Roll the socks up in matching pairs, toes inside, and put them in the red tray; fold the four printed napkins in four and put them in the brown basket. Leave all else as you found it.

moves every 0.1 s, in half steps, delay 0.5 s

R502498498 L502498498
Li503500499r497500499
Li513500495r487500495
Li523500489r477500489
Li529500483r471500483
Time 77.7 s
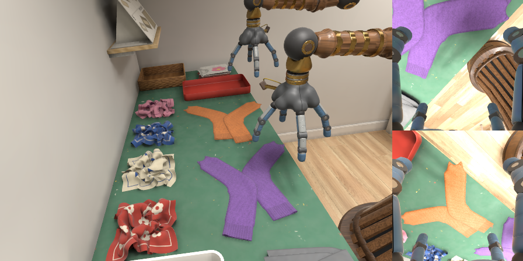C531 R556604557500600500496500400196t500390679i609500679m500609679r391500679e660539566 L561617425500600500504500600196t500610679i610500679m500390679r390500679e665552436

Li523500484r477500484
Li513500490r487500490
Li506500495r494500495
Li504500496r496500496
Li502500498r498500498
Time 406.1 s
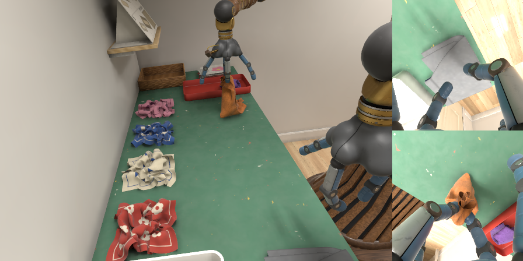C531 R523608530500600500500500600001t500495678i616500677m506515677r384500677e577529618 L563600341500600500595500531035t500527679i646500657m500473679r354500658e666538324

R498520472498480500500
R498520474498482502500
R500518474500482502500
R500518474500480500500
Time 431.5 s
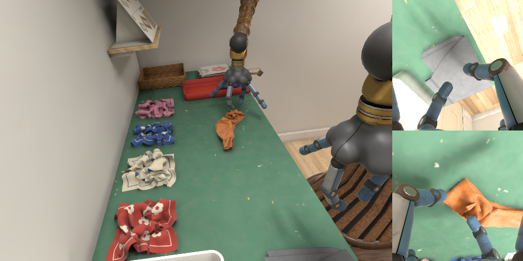C531 R532643537493599491438488422060t500461679i646500658m500540679r354500658e577519622 L563600341500600500595500531035t500527679i646500657m500473679r354500658e666538324

R500522502
R500516502
R502510502
R502508502
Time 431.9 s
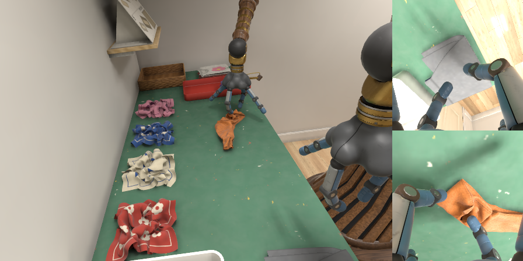C531 R532648536493599492438489422060t500461679i646500658m500540679r354500658e576522620 L563600341500600500595500531035t500527679i646500657m500473679r354500658e666538324

R502508502
hold
R502502502
hold
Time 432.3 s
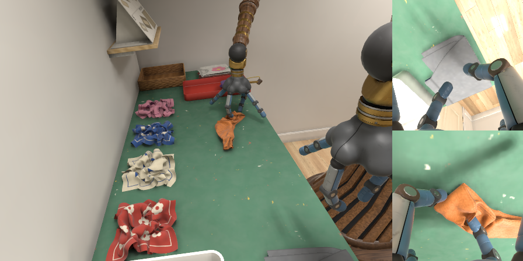C531 R532652536493599492438489422059t500461679i646500658m500540679r354500658e576525619 L563600341500600500595500531035t500527679i646500657m500473679r354500658e666538324

hold
hold
R500500500498500500500t500502500m500497500
R498500498498500502500t500505500m500495500
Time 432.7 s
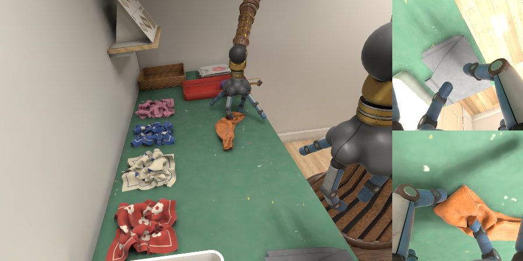C531 R532654536493599492438489422059t500461679i646500658m500539679r354500658e576526619 L563600341500600500595500531035t500527679i646500657m500473679r354500658e666538324

R498500498498500502500m500495500
R500500498496500502500t500505500m500495500
R498500498t500505500m500495500
R498500498498500502500t500505500m500495500
R498500496496500502500t500505500m500495500
R500500498496500502500t500505500m500495500
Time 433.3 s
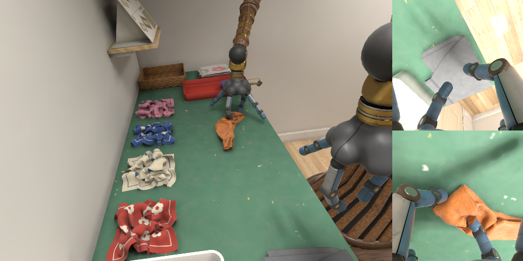C531 R531654535492599491438488422053t500464679i646500658m500536679r354500658e577526619 L563600341500600500595500531035t500527679i646500657m500473679r354500658e666538324

R498500498498500502500t500505500m500495500
R498500496498500502500t500505500m500495500
R498500496496500502500t500505500m500495500
R500500498496500504500t500505500m500495500
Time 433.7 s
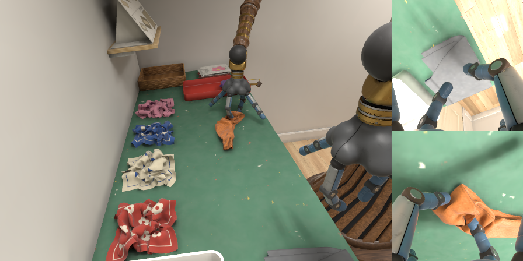C531 R531654534491599488438485423041t500470679i646500658m500530679r354500658e578527620 L563600341500600500595500531035t500527679i646500657m500473679r354500658e666538324

R500500498t500505500m500495500
R498500496498500502500t500505500m499495500
R498500496496500502500t500505500m500495500
R498500498t500506500m500495500
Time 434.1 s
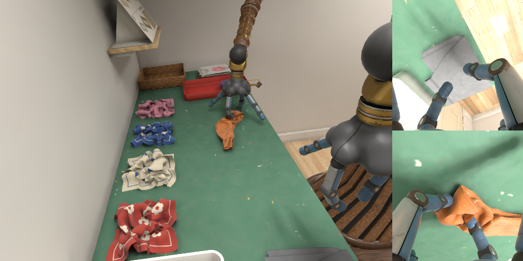C531 R530654533489598486439483423029t500476679i646500658m500525679r354500658e579528620 L563600341500600500595500531035t500527679i646500657m500473679r354500658e666538324

R498500498496500502500t500506500m500495500
R498500498t500506499m500494500e500500500
R498500498498500502500t500507499m500494500e498500498
R498500496496500502500t500502498m500493499e500504498
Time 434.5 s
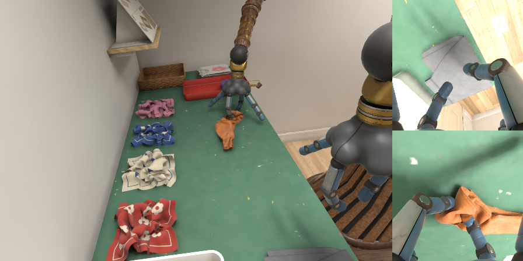C531 R529654532487598484439480423018t500482679i646500658m500519679r354500658e580529621 L563600341500600500595500531035t500527679i646500657m500473679r354500658e666538324

R498502496496502502500t500505498m500496498e502504500
R498502496t500513493i497500503m500485491r502500501e502506498
R498502498498500502500t500521489i493500506m500475484r505500504e500506496
Rt500525485m500468478r508500506
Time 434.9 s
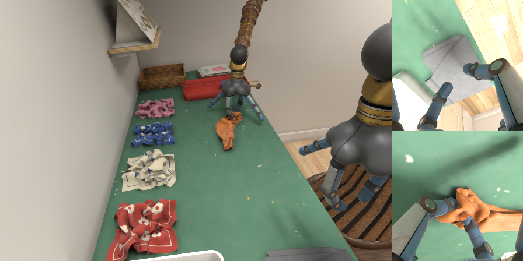C531 R528654531486597482439477424009t500486680i646500658m500515680r354500658e580529621 L563600341500600500595500531035t500527679i646500657m500473679r354500658e666538324

Ri492500506r508500506
Ri492500506r508500506
Ri492500506r508500505
Ri492500505r508500505
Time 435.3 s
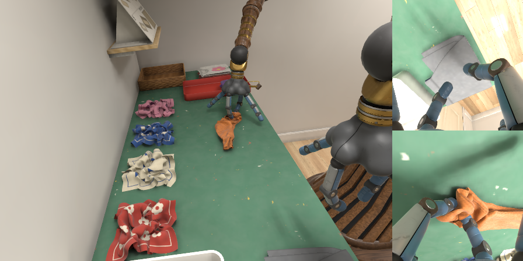C531 R528654530485597481439475425006t500487680i645500659m500513680r356500659e581530621 L563600341500600500595500531035t500527679i646500657m500473679r354500658e666538324

Ri492500505r508500505
Ri493500504r508500505
Ri492500504r508500505
Rr509500504
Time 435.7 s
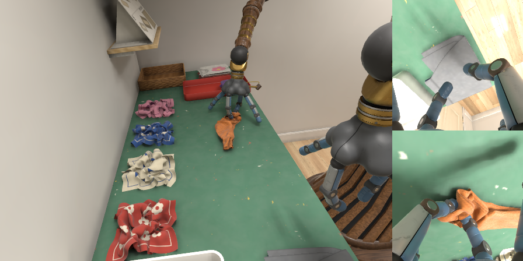C531 R527654530484597480439475425005t500488680i635500667m500512679r365500666e581530621 L563600341500600500595500531035t500527679i646500657m500473679r354500658e666538324

Ri494500503r508500504
Ri494500503
hold
hold
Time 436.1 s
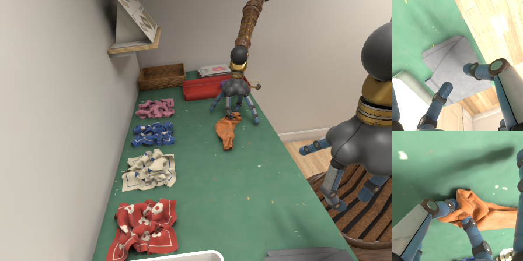C531 R527654530484597480439475425005t500488680i625500673m500512679r375500672e581530621 L563600341500600500595500531035t500527679i646500657m500473679r354500658e666538324

hold
R500494498510498493500
R498488496517498487500
R494486492519498485500
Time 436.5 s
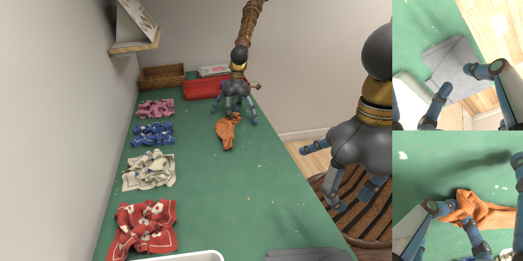C531 R527654530484597480439475425005t500488680i618500676m500512680r384500677e581530621 L563600341500600500595500531035t500527679i646500657m500473679r354500658e666538324

R496486492521498485500
R496484494521498485500
R498484494521498483500
R494486492525498482500
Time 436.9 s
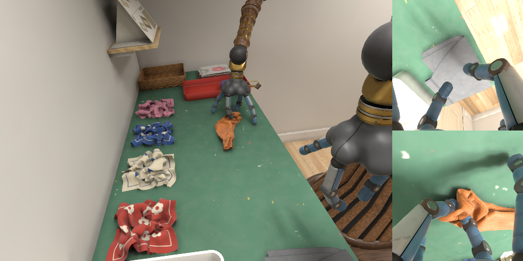C531 R527653530489598486439482423005t500488680i616500677m500512679r384500677e576527618 L563600341500600500595500531035t500527679i646500657m500473679r354500658e666538324

R489488489527496480500
R487488485529496480500
R487488483529496480500
R489488485529494480500e460500396
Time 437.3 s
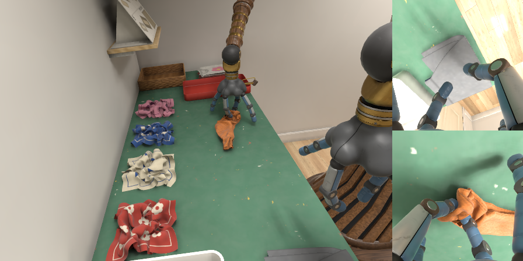C531 R526650529501600501439501421004t500488680i616500677m500512679r384500677e566522606 L563600340500600500595500531035t500527679i646500657m500473679r354500658e666538324

R491490487527494480500t500524484e466504394
R489494487525494484500
R491498487523494487500m501471479
R491500485521492489500
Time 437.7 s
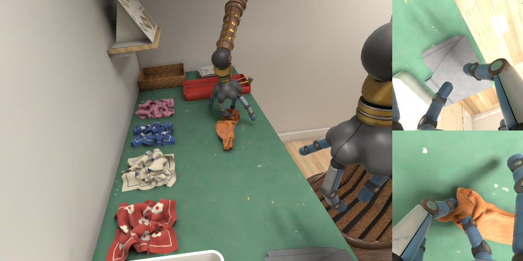C531 R524647526515596521443526422004t500487681i616500677m499511679r384500677e555521588 L563600340500600500595500531035t500527679i646500657m500473679r354500658e666538324

R491502485521492489500
R491502485521492489500
R491502487521492489500m501472480
R493504488517490491500
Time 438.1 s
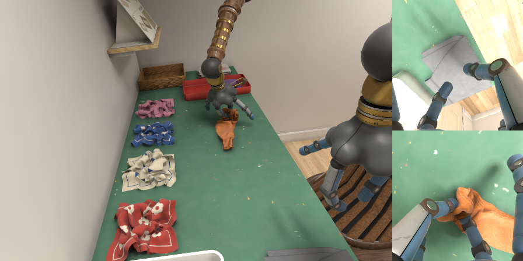C531 R522646524527588539451548427004t500487681i616500677m499510678r384500677e549523568 L563600340500600500595500531035t500527679i646500657m500473679r354500658e666538324

R497508490514490493500
R498510492514490495500
R498510492512490495500
R500504494
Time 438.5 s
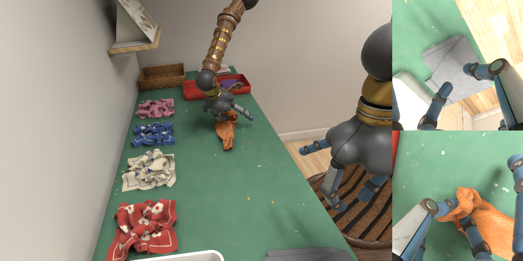C531 R519646520532578554461563433003t500487681i616500677m499510678r384500677e549529548 L563600340500600500595500531035t500527679i646500657m500473679r354500658e666538324

hold
hold
hold
hold
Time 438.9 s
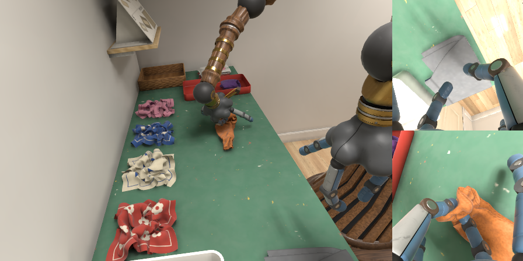C531 R518648518532570564469571437003t500486681i616500677m499509678r384500677e552534534 L563600341500600500595500531035t500527679i646500657m500473679r354500658e666538324

R500500502488496507500m501473481
R502502500477494511500t500515489i508500496m501484488r492500496e480466561
R502498500473494512500t500495496i517500491m501506497r483500491
R500496498471494512500t500483499i528500482m501521501r478500487
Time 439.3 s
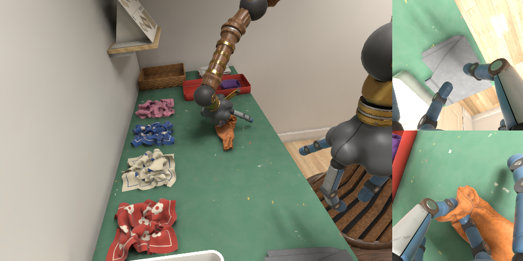C531 R518648518531570564470572437003t500486681i616500677m499509678r384500677e552535534 L563600341500600500595500531035t500527679i646500657m500473679r354500658e666538324

R500494496471494512500t500481499m501524502r481500487
R502496494471494512500t500483500i511500491m501522503r486500489
R500496494469494510500t500494500i505500495m501509502r491500493
R500498494469494510500t500500501m500502501e504484568
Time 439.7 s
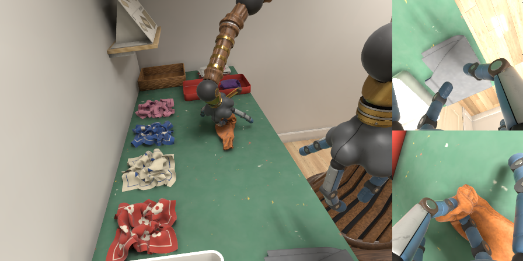C531 R518649517524579556468561427006t500485679i623500674m499510676r377500673e549528545 L563600340500600500595500531035t500527679i646500657m500473679r354500658e666538324

R502498496471494510500t500505499i501500499m500494498r499500499
R502500496471494510500t500512495i495500504m500483493r505500504
R502500496468494508500t500515493i492500506m500478490r507500506
R502500498468492508500t500509496i492500506m500487494r508500506
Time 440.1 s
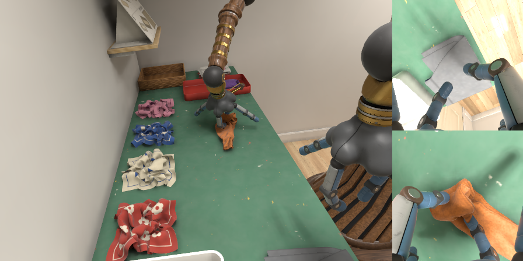C531 R517649515514592538468540414050t500465678i644500660m500534679r356500659e549523563 L563600340500600500595500531035t500527679i646500657m500473679r354500658e666538324

R502500498469492510500t500501500i492500506m500499500r508500506
R502498498468494508500t500496503i492500505m500506504r508500506
R502496502468494508500t500495503i492500505m500508505r508500505e532510566
R502496504470494508500t500496503i493500504m500506504r508500505
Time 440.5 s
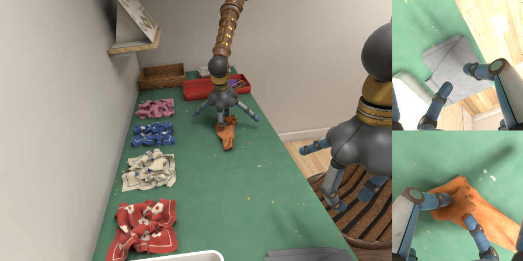C531 R517649513505598517470518406024t500476674i641500661m500520673r358500661e551521578 L563600341500600500595500531035t500527679i646500657m500473679r354500658e666538324

R502498504482496505500i497500502m500505503
R502504502i500500501r500500501
R502506500t500499501i504500498m500502501r495500497
R502506502i506500496m500502501r493500495
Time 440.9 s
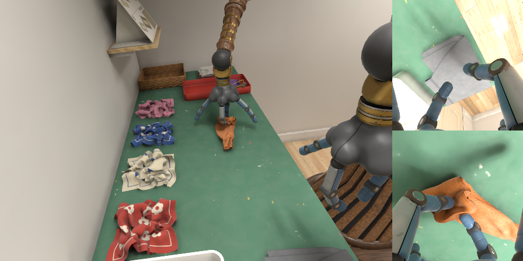C531 R516649511499600494475494403025t500476676i631500668m500521674r368500668e558522594 L563600341500600500595500531035t500527679i646500657m500473679r354500658e666538324

R502504504i507500495r493500495
Rt500499501i507500495r493500495
Ri506500496r494500496
Ri505500497r496500496
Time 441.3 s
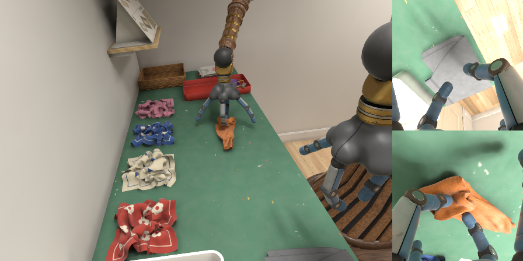C531 R516649511497599487477486404032t500474677i630500669m500525677r370500670e561524598 L563600340500600500595500531035t500527679i646500657m500473679r354500658e666538324

Rr497500497
R502498500i502500498
R502492502r497500498
R502484502
